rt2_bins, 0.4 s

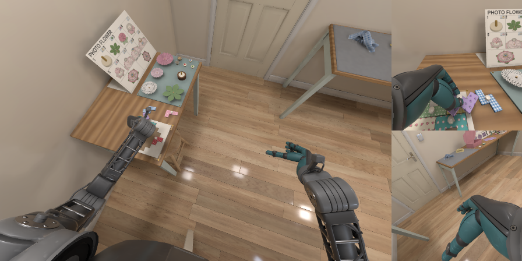R 451 -247 1046, 40 60 -69, 60 -74 -30, 96, tips 15 -12 123, 21 106 124, 4 106 125, -13 107 122. L 483 431 846, 51 9 -85, 18 -98 0, 3, tips 16 -33 125, 16 -58 126, 7 -44 66, -10 -42 58. Base. Camera 215 17 1576, 37 12 -92, 30 -95 0

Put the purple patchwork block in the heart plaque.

0 128 128 128 128 128 128 0 128 128 128 128 128 128 128 128 128 128 128 128 112 101 127 129 128 183 255 128 128 128 128 128 128 128 128 128 128 128 128 128 128 128
